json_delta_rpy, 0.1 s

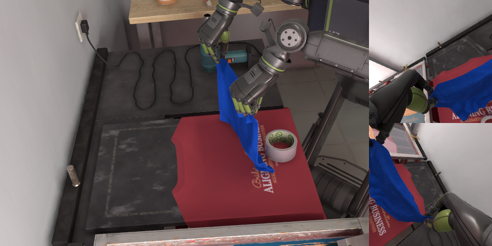R 381 -255 264, -19 -3 -98, 94 -29 -17, 0, tips 17 37 126, 20 53 126, 6 45 63, -10 43 56, -22 42 51. L 523 -43 264, -6 3 -100, -85 52 7, 1, tips 16 -32 125, 18 -51 125, 7 -45 63, -10 -43 56, -22 -42 51. Camera 1164 428 946, -50 -55 -66, -68 72 -8

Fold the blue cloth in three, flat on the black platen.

{"right": {"position": {"x": 7.1, "y": -5.3, "z": -11.2}, "rotation": {"roll": -0.5, "pitch": -1.1, "yaw": -0.6}}, "left": {"position": {"x": 7.4, "y": -5.5, "z": -11.4}, "rotation": {"roll": -0.3, "pitch": -0.7, "yaw": -0.2}, "grip": 0.00}}
